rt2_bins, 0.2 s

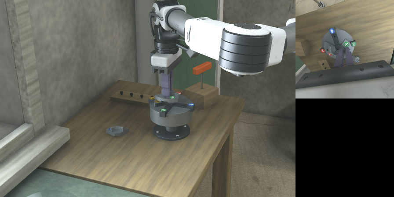R 624 -85 143, 0 0 -100, 43 90 0, 7. Base. Camera 695 1112 687, -1 -90 -43, -100 3 -3

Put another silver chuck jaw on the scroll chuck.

0 128 128 125 128 128 128 255 128 128 128
